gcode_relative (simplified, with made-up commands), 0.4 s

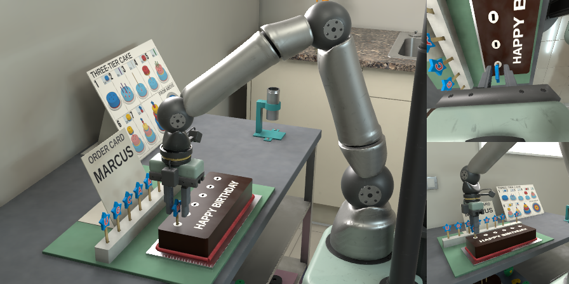R 420 203 987, 0 0 -100, -100 0 0, 26. Camera -115 1374 1688, 33 -86 -39, -93 -36 0

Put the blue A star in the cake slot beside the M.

G91 G1 X2.8 Y-1.1 Z35.3
